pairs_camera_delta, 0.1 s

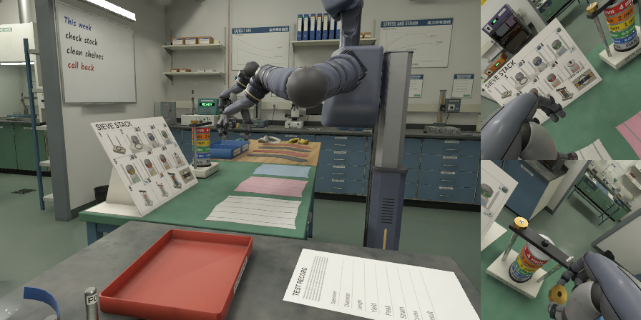R -57 -206 1476, -1 99 17, -96 -6 27, 15, tips 15 26 124, 15 66 125, 6 45 63, -10 43 56, -22 42 51. L -16 -80 1105, -1 98 18, 97 6 -25, 55, tips 15 -12 124, 24 -82 126, 6 -82 125, -10 -41 66, -22 -39 59. Base. Camera 1150, 1 -98 -18

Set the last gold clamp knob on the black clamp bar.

R: position x=-7 y=-21 z=+8 rotation rx=+0.0 ry=-0.7 rz=-0.2 grip=-14 thumb thumb_x=+1 thumb_y=+14 thumb_z=-4 index index_x=+2 index_y=-14 index_z=-4 middle middle_x=+0 middle_y=+0 middle_z=+1 ring ring_x=+0 ring_y=+0 ring_z=+0 little little_x=+1 little_y=+0 little_z=+1 | L: position x=+0 y=+0 z=+0 grip=+1 thumb thumb_x=+1 thumb_y=+0 thumb_z=+0 index index_x=+0 index_y=+0 index_z=+0 middle middle_x=+0 middle_y=+0 middle_z=+0 ring ring_x=+0 ring_y=+0 ring_z=+0 little little_x=+0 little_y=+0 little_z=+0 | base forward=+0 left=+0 turn_left=+0.0
